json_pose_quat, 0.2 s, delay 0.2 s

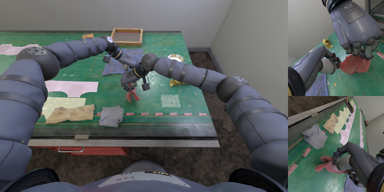R 528 75 990, 18 -2 -98, -1 100 -3, 0, tips 15 42 123, 24 55 125, 6 55 124, -10 43 56, -22 42 51. L 627 71 991, -8 -6 -99, 4 100 -6, 0, tips 15 -43 122, 25 -52 126, 5 -47 122, -10 -42 56, -22 -42 51. Base. Head 0 55. Camera 122 0 1500, 57 0 -82, 0 -100 0
{"right": {"position": [0.528, 0.075, 0.990], "rotation": [0.088, -0.004, 0.996, -0.013], "gripper": 0.000, "thumb": [0.015, 0.042, 0.123], "index": [0.024, 0.055, 0.125], "middle": [0.006, 0.055, 0.124], "ring": [-0.010, 0.043, 0.056], "little": [-0.022, 0.042, 0.051]}, "left": {"position": [0.627, 0.071, 0.991], "rotation": [0.041, -0.019, -0.999, 0.030], "gripper": 0.000, "thumb": [0.015, -0.043, 0.122], "index": [0.025, -0.052, 0.126], "middle": [0.005, -0.047, 0.122], "ring": [-0.010, -0.042, 0.056], "little": [-0.022, -0.042, 0.051]}, "base": [0.000, 0.000, 0.000], "head": [0.001, 0.960]}

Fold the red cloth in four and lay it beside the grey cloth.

{"right": {"position": [0.526, 0.089, 0.974], "rotation": [0.086, 0.002, 0.996, 0.005], "thumb": [0.016, 0.047, 0.121], "index": [0.023, 0.051, 0.123], "middle": [0.006, 0.053, 0.124], "ring": [-0.011, 0.043, 0.056], "little": [-0.021, 0.041, 0.051]}, "left": {"position": [0.625, 0.085, 0.975], "rotation": [0.021, -0.014, -1.000, 0.010], "thumb": [0.017, -0.058, 0.116], "index": [0.021, -0.041, 0.121], "middle": [0.005, -0.044, 0.120], "little": [-0.022, -0.041, 0.051]}}
